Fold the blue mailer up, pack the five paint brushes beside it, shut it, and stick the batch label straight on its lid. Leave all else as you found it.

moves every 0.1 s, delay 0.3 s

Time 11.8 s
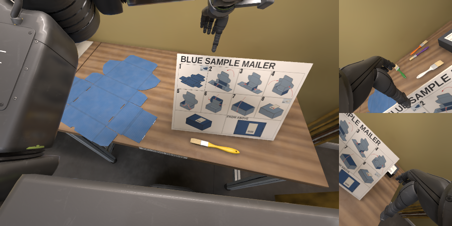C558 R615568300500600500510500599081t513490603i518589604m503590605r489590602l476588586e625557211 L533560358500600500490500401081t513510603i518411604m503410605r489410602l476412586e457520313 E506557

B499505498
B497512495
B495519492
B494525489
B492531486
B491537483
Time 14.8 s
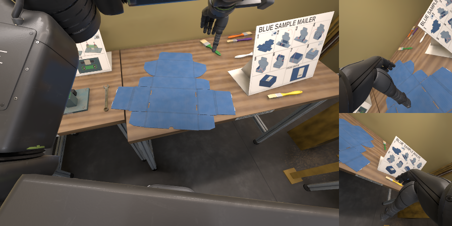C557 R615568301500600500510500599081t513490603i518589604m503590605r489590602l476588586e623557210 L534560358500600500490500401081t513510603i518411604m503410605r489410602l476412586e456520314 E506557

B496515494
B498508496
hold
hold
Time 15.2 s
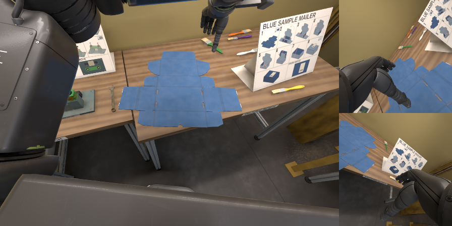C558 R615568301500600500510500599081t513490603i518589604m503590605r489590602l476588586e625557211 L534560358500600500490500401081t513510603i518411604m503410605r489410602l476412586e458520313 E506557

hold
hold
hold
hold
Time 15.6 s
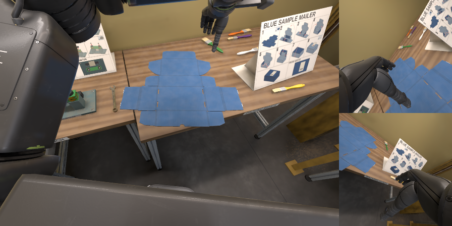C558 R615569300499600500510500599081t513490603i518589604m503590605r489590602l476588586e625557211 L533560358500600500490500401081t513510603i518411604m503410605r489410602l476412586e457520313 E506557

hold
hold
hold
R499503499e500504501 L498503499e501505500
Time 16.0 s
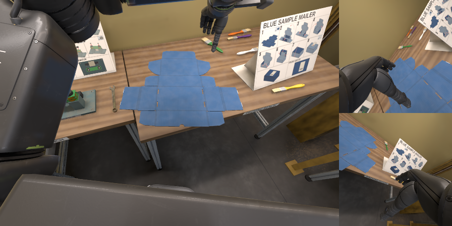C558 R615568300500600500510500599081t513490603i518589604m503590605r489590602l476588586e625557211 L533560358500600500490500401081t513510603i518411604m503410605r489410602l476412586e457520313 E506557

R498510499e500511501 L498511499e501512500
R498520499e500519500 L498520499e501521500
R499528499e500525499 L499528499e501527501
R499530499e499527499 L499530499e501529501
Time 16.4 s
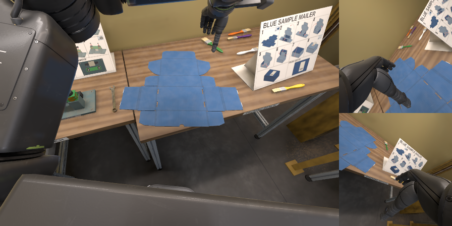C558 R615569300500600500510500599081t513490603i518589604m503590605r489590602l476588586e625557211 L533560358500600500490500401081t513510603i518411604m503410605r489410602l476412586e457520313 E506557

R499528499e500527499 L499529499e501528501
R499525499e500526500 L498526499e501527500
R499523498e500526501 L498523499e501526500
R499518499e501523503 L498518499e502523499
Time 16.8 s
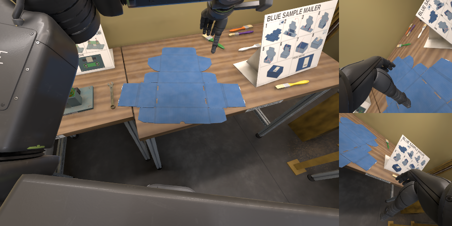C558 R615570300500600500510500599081t513490603i518589604m503590605r489590602l476588586e625559210 L533562358500600500490500401081t513510603i518411604m503410605r489410602l476412586e456522314 E506557

R499511499e501516503 L499510499e503516499
Le502508499
L499500498
hold
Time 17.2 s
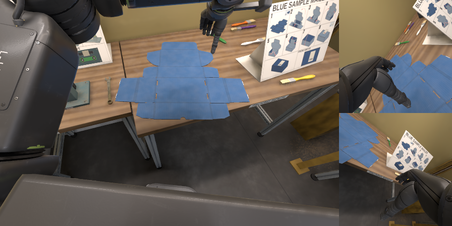C558 R615569300500600500510500599081t513490603i518589604m503590605r489590602l476588586e625558211 L533561358500600500490500400081t513510603i518411604m503410605r489410602l476412586e457521313 E506557

hold
hold
hold
Lm500501500
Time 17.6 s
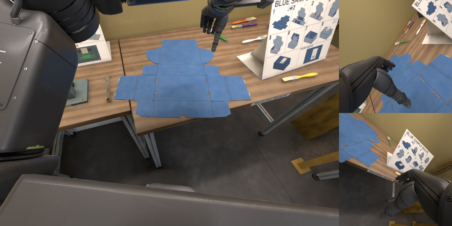C558 R615568300500600500510500599081t513490603i518589604m503590605r489590602l476588586e625557211 L533560358500600500490500401081t513510603i518411604m503410605r489410602l476412586e457520313 E506557

Li498500500m500513500r500507501l500501501
Li497500500m500540488r500532497l501517506
Li496500500m501547471r501553476l505544499
Li497500500m502536460r502547460l506553476
Li498500500m502516468r501524458l504536460
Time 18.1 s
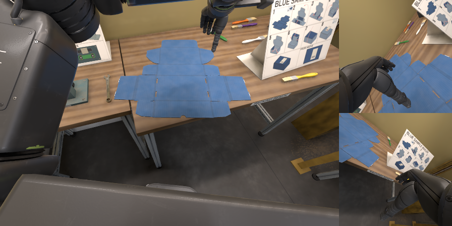C558 R615569300500600500510500599081t513490603i518589604m503590605r489590602l476588586e625557211 L533560358500600500490500401081t513510603i517411604m503418605r489414603l476413586e457520313 E506557

hold
Lr500500493l500499485
Lr501500498l500500496
L487503504t500495501i500505501r501500498l501500498e491495499
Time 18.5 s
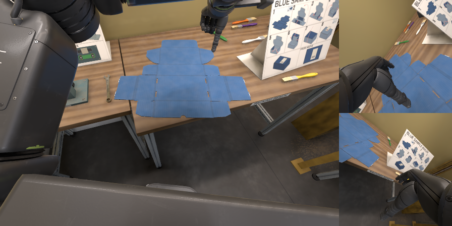C558 R615569300500600500510500599081t513490603i518589604m503590605r489590602l476588586e625557211 L533560358500600500490500401061t513511603i513411604m505463564r491466559l482468555e457520313 E506557

L466509512t500491500i500510498e474485496
R498499499 L447514520t500488496i500511496e460480493
L436517524t500487489i500512489l500500499e453488495
L433517525t500488487i500511488e451500497
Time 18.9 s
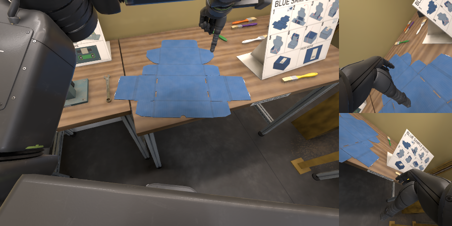C558 R615569300499600500510500599081t513490603i518589604m503590605r489590602l476588586e624557211 L529561359500600500490500401053t513506604i513417605m505463562r492466556l482467551e453518313 E506557

L433518525t500491493i500506496e451509499
L435520525t500490499i501509498m500500498r500500498l500500499e454513498
L438523525t500498498i500501498m499500500r499500500l501500500e457521499
L445525523501505501500t500495498i500505497m500500499r500500499l500500499
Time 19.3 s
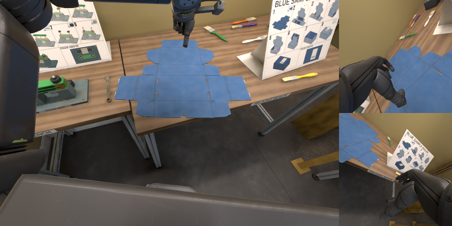C558 R615568300500600500510500599081t513490603i518589604m503590605r489590602l476588586e625557211 L510567367500600500490500401032t513492594i513431593m505463562r492466555l482467550e441515312 E506557

L454527521504514502500t500503497i499497498m500500501r500500501l500500501
L464529518507523503500
L472531516509529504500
L476532515510533504500
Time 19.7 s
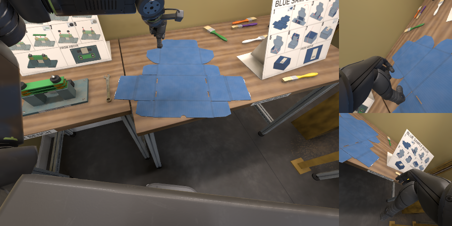C558 R615568300500600500510500599081t513490603i518589604m503590605r489590602l476588586e625557211 L488576377499600501484501401024t513486591i513435592m505463562r492466555l482467549e422523311 E506557

L478534515511534504500
L478535514511534504500e482527497
L478537514511534504500
L478537513511534504500
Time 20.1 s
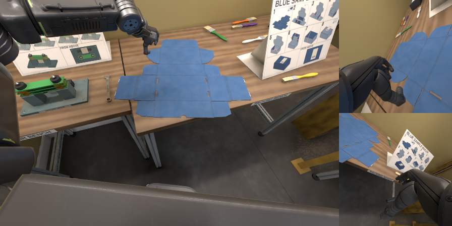C558 R615568300500600500510500599081t513490603i518589604m503590605r489590602l476588586e625557211 L480585382497599511453508412028t513489590i513433591m505463562r492466555l482467550e414530310 E506557

L478537512511535504500
L481531510509528503500
L488519506506518502500
hold
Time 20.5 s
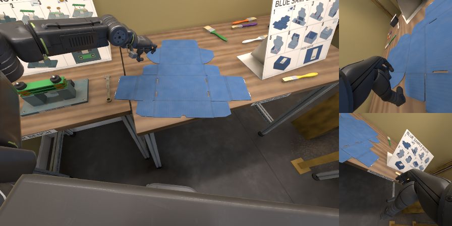C558 R615568300500600500510500599081t513490603i518589604m503590605r489590602l476588586e625557211 L473599387499597524421514440028t513489590i513432591m505463562r492466555l482467550e408541309 E506557

hold
hold
hold
L499499499
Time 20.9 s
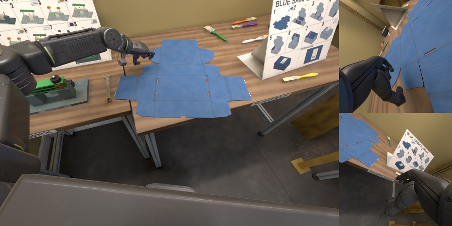C558 R615568300500600500510500599081t513490603i518589604m503590605r489590602l476588586e625557211 L470605390502595530410515458028t513489590i513432591m505463562r492466555l482467550e407551308 E506557

hold
L499498498
hold
hold
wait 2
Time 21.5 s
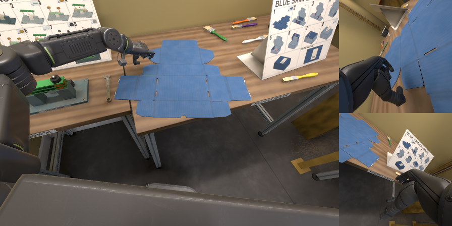C558 R615568300500600500510500599081t513490603i518589604m503590605r489590602l476588586e625557211 L470605390502595530410515458028t513489590i513432591m505463562r492466555l482467550e407551308 E506557

hold
R500501499500500501500
R500503500500500503500
R500506500501500504500e499507501
R500509501501499506500e499512501
R500511503502499507500e498516502
R499514504502498509500e498517503
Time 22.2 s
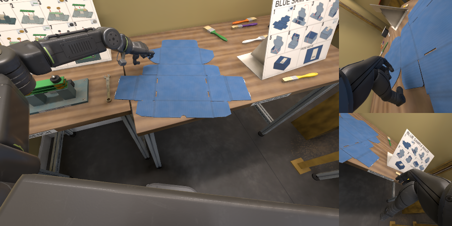C558 R615569301498600500510500599081t513490603i518589604m503590605r489590602l476588586e625558211 L470605390502595530410515458028t513489590i513432591m505463562r492466555l482467550e407551308 E506557

R497516507502498511500e498519505
R495519509503497513500e497523508
R491521513503496514500e496527511 L499499499
R486522517504494515500e495529515
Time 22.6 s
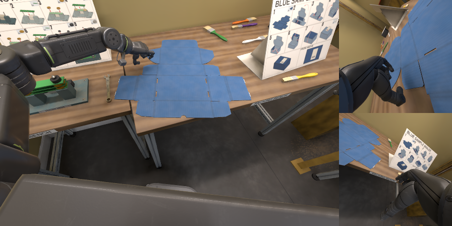C558 R615573302490599501509499600081t513490603i518589604m503590605r489590602l476588586e625562211 L470605390502595530410515458028t513489590i513432591m505463562r492466555l482467550e407551308 E506557

R480523521505492516500e494531520
R474523526505491516500e494531525
R467521531506489517500e493531531
R459518536506487516500e492529537
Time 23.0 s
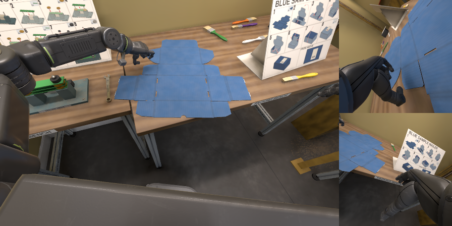C558 R611581307471596504503497600081t513490603i518589604m503590605r489590602l476588586e623574216 L470605390502595530410515458028t513489590i513432591m505463562r492466555l482467550e407551308 E506557

R451515539507485516500e491526543
R443510542507483514500e490523549
R437505543507482513500e489518554
R431500542507480510500e488511558
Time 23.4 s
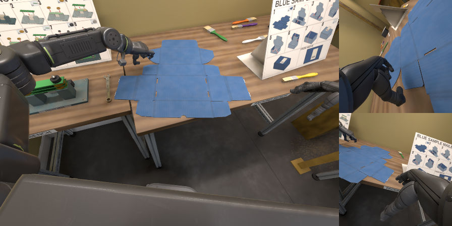C558 R601588317455589504493492599081t513490603i518589604m503590605r489590602l476588586e621581224 L470605390502595530410515458028t513489590i513432591m505463562r492466555l482467550e406551308 E506557

R427495540507479508500e487503560
R425491537507479504500e486495562
R425488533507479501500e485487561
R427487528508479497500e485478559
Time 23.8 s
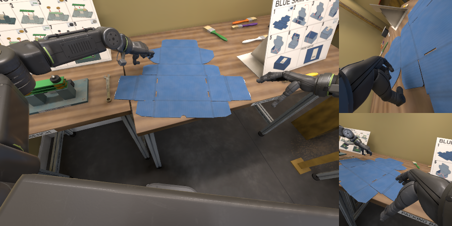C558 R580590331441581498473482595081t513490603i518589604m503590605r489590602l476588586e618587242 L470605390502595530410515458028t513489590i513432591m505463562r492466555l482467550e406551308 E506557

R431487524508480494500e485471556
R438489520508482491500e485465552
R447490517507484489500e486459546
R457492515507487487500e486454541
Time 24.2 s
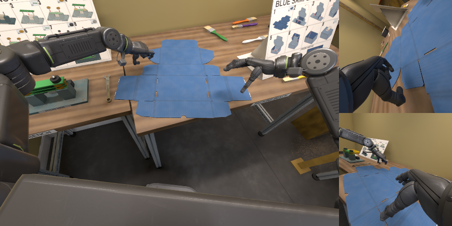C558 R554587343441580488450475583081t513490603i518589604m503590605r489590602l476588586e613584263 L470605389502595530410515458028t513489590i513432591m505463562r492466555l482467550e406551308 E506557

R467493514508489485500e486452535
R477494513508491483500e487451528
R486494514508493483500e487450523
R495494514507495483500e487453518 Le502502502
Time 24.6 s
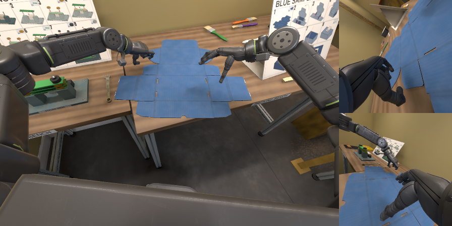C558 R534584351457589484429478567081t513490603i518589604m503590605r489590602l476588586e607566283 L470605389502595530410515458028t513489590i513432591m505463562r492466555l482467550e407551308 E506557

R502493514507497483500e488456513 Le502501501
R507492513507499484500e490460508
R510491513507500486500e491464505
R512492511506500488500e492469503
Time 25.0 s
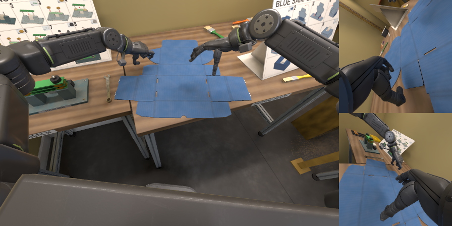C558 R530583356477597489420488559081t513490603i518589604m503590605r489590602l476588586e603550289 L470604389502595530410515458028t513489590i513432591m505463562r492466555l482467550e407551308 E506557

R512491510505500490500e492475503
R510492507504500492500e494480501
R508494505503501494500e495486501
hold
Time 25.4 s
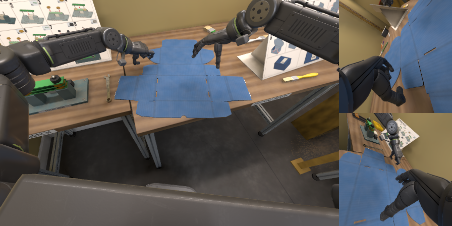C558 R534580361493600496418497558081t513490603i518589604m503590605r489590602l476588586e600538290 L470605389502595530410515458028t513489590i513432591m505463562r492466555l482467550e407551308 E506557

hold
hold
hold
hold
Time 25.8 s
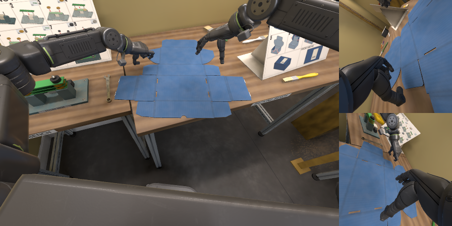C558 R537579363500600499419500558081t513490603i518589604m503590605r489590602l476588586e600535290 L470605389502595530410515458028t513489590i513432591m505463562r492466555l482467550e407551308 E506557

hold
R500499498
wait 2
R494520504t500501501i500499501m500498500r500498500l500499501
R488542509501500500500t500504501i500498501m500499500r500496500l500497501 L499499498
R484558513t500516503i500492502m500496500e483526517
R486561512t500504501i500499500m500499500l500499501e482529517
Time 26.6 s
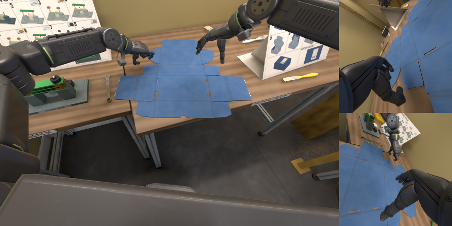C558 R536579363500600500419500558081t513490603i518589604m503590605r489590602l476588586e600534290 L470605389502595530410515458028t513489590i513432591m505463562r492466555l482467550e407551308 E506557

R490559508t500499500m500498500l500499501e485529513
R494556503i500503499m500499500e489528509
R498543501t500496499l501500500
R500530499501500500500l500501500 L501499499
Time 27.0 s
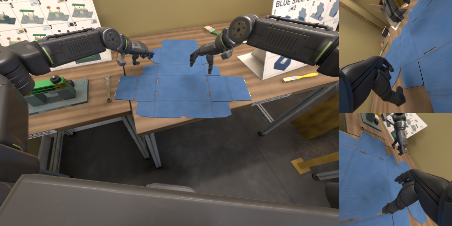C558 R531600368500600500419500558076t513497605i518585605m503587605r490586602l476585587e594544296 L469605389502595530410515458028t513489590i513432591m505463562r492466555l482467550e406551307 E506557

R501521499
R500517499
R500513498
hold
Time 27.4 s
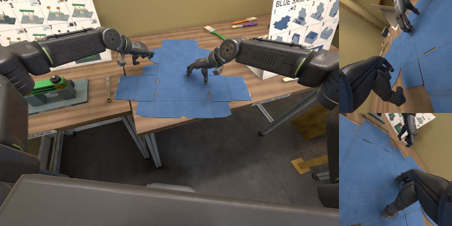C558 R531612368500600500419500558080t513493604i518586605m503586605r490586602l477585587e592550297 L469605389502595530410515458028t513489590i513432591m505463562r492466555l482467550e406551307 E506557

hold
Rm501501502
hold
Rt501502501
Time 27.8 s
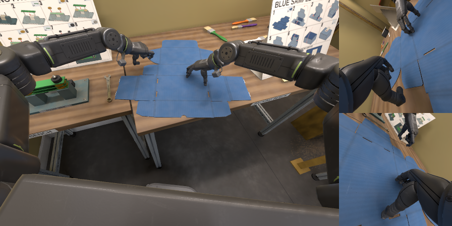C557 R531613370499600502419498558081t512492604i518586605m503585604r490586602l477584588e592552298 L470605390502595530410515459028t513489590i513432591m505463562r492466555l482467550e407552309 E506557

Ri500499501
Rm500502503
Rt501502501 L501500501
Rm500503503 L501501502
L501501502
Rt502502501i500501500
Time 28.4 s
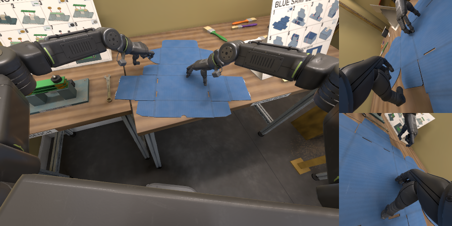C557 R531613370499600503419498558080t512492604i518585605m503585605r490586602l477584588e592552298 L470605390502595530410515458028t513489590i513432591m505463562r492466555l482467550e407552309 E506557

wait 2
Rm500503501
Rt500504501i500499500m500500501 L500509502
Rt500511502i500496501m500498500 L499526504
Rt500516503i500493502m500496501 L498535505
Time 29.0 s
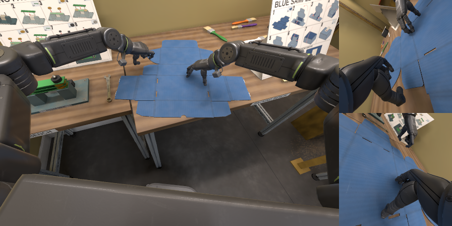C557 R531613370498600503419497558079t513493604i518586605m504585606r490586602l477584588e593552298 L470605391502595530410515458028t513489590i513432591m505463562r492466555l482467550e407552309 E506557

Rt501514503i500497501m500497501 L499532504
Rt501510502i500499500m500498501 L501520502e506508503
Rt501506502i500501500m500499501 L505510501
Rt501504501i500502499 L507503500
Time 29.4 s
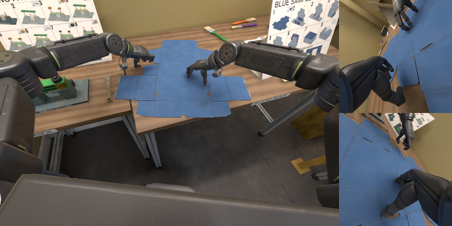C557 R531613370499600502419498558077t512494604i518581607m503585604r490586602l477584588e592552298 L470613392502595530410515458028t513489590i513432591m505463562r492466555l482467550e409557310 E506557

Rt501503501m500500501 L509502500
Ri500502499 L508502500
Rt501503501 L506502500
Rt501502501i500503499
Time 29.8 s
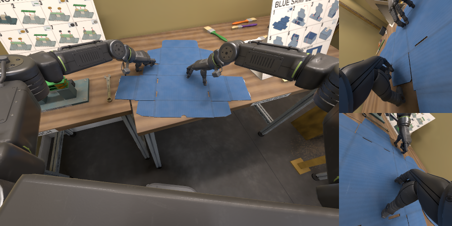C557 R531613370499600502419498558077t512494604i517582606m503585604r490586602l477584588e592552299 L471616392502595530410515458028t512489590i513432591m505463562r492466555l482467550e411557311 E506557

Lt502500500
L502502501
Rt501502500i501504499
Rm501501501 Lt503499500
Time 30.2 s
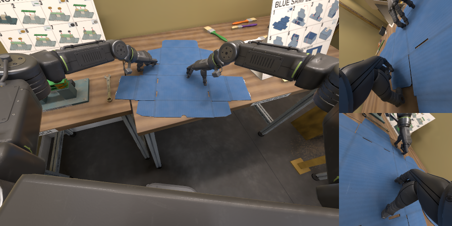C557 R531613370499600502419498558078t512493604i517582606m503584604r490586602l477584588e593552299 L472616392502595530410515458029t512489591i513432591m505463562r492466555l482467550e412557311 E506557

hold
Rt501502501i500502499 L503502500t503499500
L504502500
Lt503499500
hold
Lt504499500
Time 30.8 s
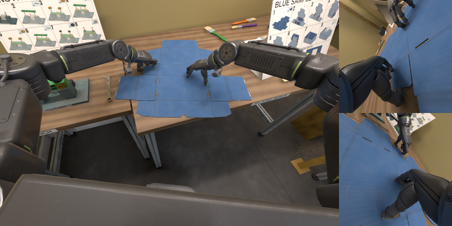C557 R531613370499600502419498558079t512492604i518584606m503585604r490586602l477584588e592552299 L472616392502595530410515458029t512489591i513432591m505463562r492466555l482467550e412557311 E506557

hold
Lt504498499
hold
L503500500501500497500
L503495500503501494500
L504490499504502491500t504498499
L504486498505503489500
L506482498505503489500
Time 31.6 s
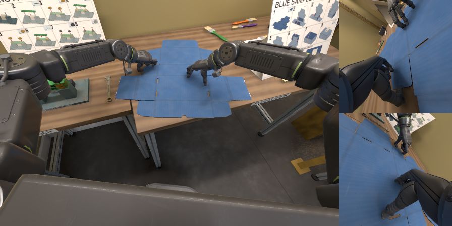C557 R531613370499600502419498558079t512492604i517583606m503584604r490586602l477584588e593552298 L472616392503595531410516459029t512490591i513432591m505463562r492466555l482467550e411558311 E506557

L509480499505503491500
L514477499504502493500t504497498
L520475499502501496500
L528477499500500499500
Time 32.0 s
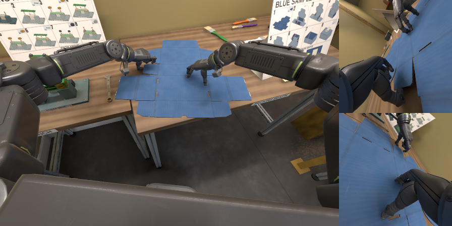C557 R531613370499600502419498558079t512492604i517583606m503584604r490586602l477584588e593552298 L473612391514593535411528463029t513490591i513432591m505463562r492466555l482467550e408561308 E506557

L533482500498499503500e517477513
L538490501496498506500t503498499e525473516
R502511499 L541499502495497508500e533473519
L539502502495497509500t501500500
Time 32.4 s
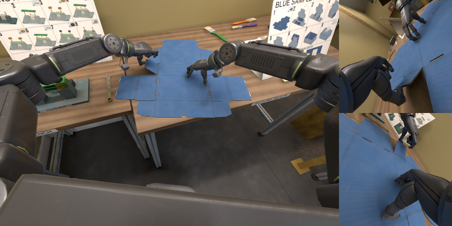C557 R531613370499600502419498558079t511492604i517583606m503584604r490586602l477584588e593552298 L477603391519591538412533465028t513488590i513432591m505463562r492466555l482467550e408559308 E506557

L536505501496497510500t500501500
L533511500497497508500t499502500
L531517500498498506500
L527523500t499502500
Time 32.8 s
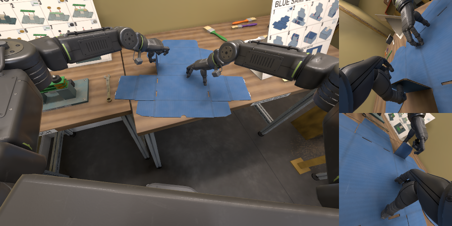C557 R530613370499600502419498558079t512492604i518583606m504584604r490586602l477584588e592552298 L491601391509594533411523461026t516487590i513432591m505463562r492466555l482467550e420548315 E506557

L522528500t499501500
L515525500t499501500
L508516500t499501500
Lt499501500
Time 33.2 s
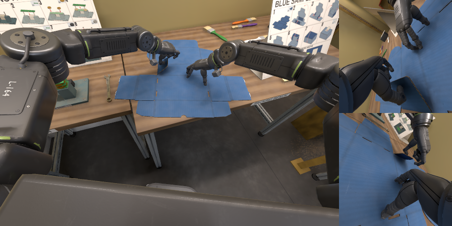C557 R530613370499600502419498558079t512492604i518583606m503584604r490586602l477584588e592552298 L501607391502595530410515458028t515488590i513432591m505463562r492466555l482467550e430550318 E506557

hold
hold
hold
hold
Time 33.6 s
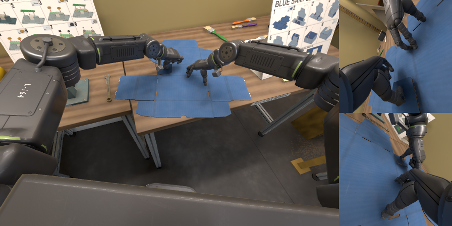C557 R530613370499600502419498558079t512492604i518583606m503584604r490586602l477584588e592552298 L504612391502595530410515458029t513489590i513432591m505463562r492466555l482467550e432552319 E506557

L494487501
Re497505502 L487475501e487484497
L477468501
L471469500499500500500
L466473500
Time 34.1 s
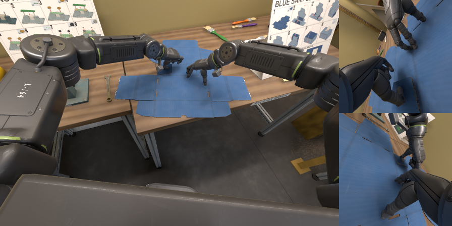C557 R530613370499600502419498558079t512492604i518583606m503584604r490586602l477584588e592552298 L503610391502595531410516458029t513489591i513432591m505463562r492466555l482467550e430550318 E506557

L466476499
L475477493498498499500
L488477484497495497500
L503485467494491495500e483472489
